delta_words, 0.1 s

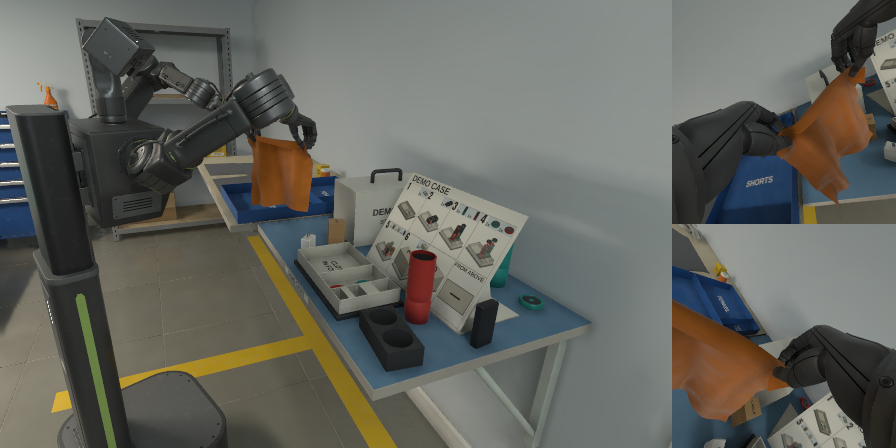R -92 227 1249, 15 97 19, 59 -24 77, 0, tips 14 37 104, 17 50 104, 4 44 106, -11 42 103, -23 43 92. L -261 227 1320, 33 94 -3, -73 24 -64, 0, tips 15 -46 102, 19 -57 105, 3 -49 105, -11 -48 102, -23 -49 92. Base. Camera 1357, 1 36 93, 100 -3 0

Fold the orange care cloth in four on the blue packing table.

R up 2t501518491i500492497m500493496r500500500l500500500 L up 3t500486492i499511497m500506497r500499500l500500500
